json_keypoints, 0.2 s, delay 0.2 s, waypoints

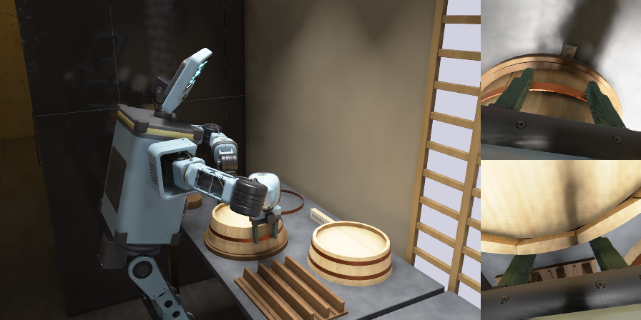R 315 -341 78, 1 -1 -100, 100 1 1, 70. L 310 -30 79, -1 2 -100, 100 2 -1, 71. Base. Camera -416 -1623 884, 42 85 -32, 89 -45 -1
{"right": {"points": [313.7, -340.3, 198.4, 269.3, -341.8, 78.1, 359.8, -341.1, 78.7]}, "left": {"points": [310.6, -33.0, 198.7, 355.4, -29.6, 78.5, 264.4, -31.3, 79.0]}, "base": [0.0, 0.0, 0.000]}

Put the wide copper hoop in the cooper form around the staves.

{"right": {"points": [314.0, -334.7, 177.4, 269.4, -333.7, 57.5, 358.0, -332.4, 57.3]}, "left": {"points": [309.5, -37.1, 178.7, 354.2, -38.3, 58.6, 264.0, -39.9, 58.9]}, "base": [-0.6, -0.3, 0.000]}
